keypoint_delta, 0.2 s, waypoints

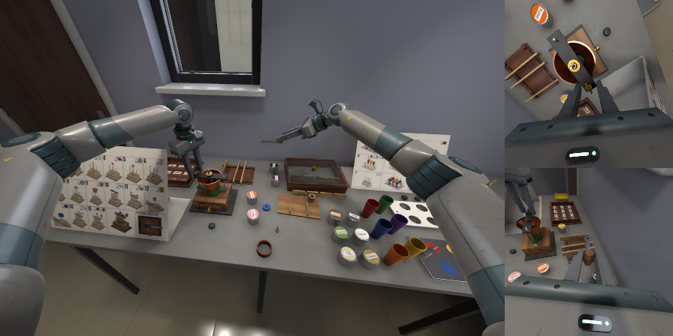R 131 370 701, -72 57 39, 48 0 88, 27. L -244 457 557, 0 100 0, -52 0 -85, 38. Base. Camera 640, 0 62 79, 100 0 0

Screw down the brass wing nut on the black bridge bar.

R501500500513500523487500476 L500469499 B500500500
